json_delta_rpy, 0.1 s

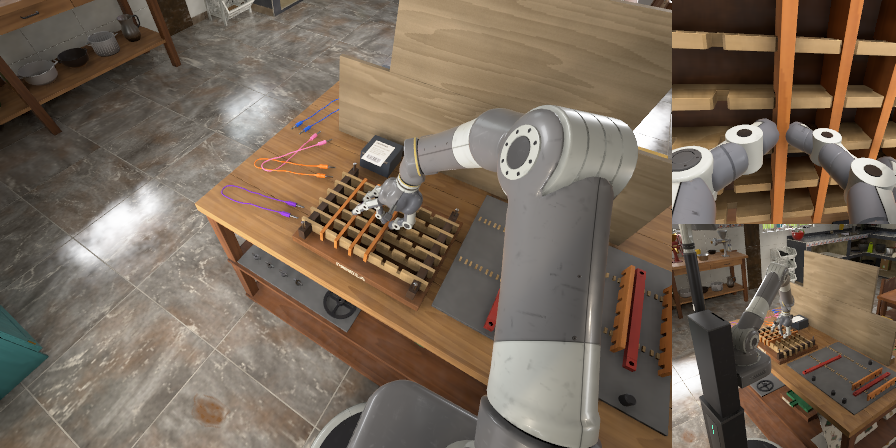R 593 338 89, 1 16 -99, 7 98 16, 4, tips 0 -16 175, 30 97 176, 0 11 178, -30 95 176. Base. Camera 5 192 872, 52 28 -81, 48 -88 0

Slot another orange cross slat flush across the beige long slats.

{"arm": {"position": {"x": -0.3, "y": -0.2, "z": -4.0}, "grip": 0.00}}
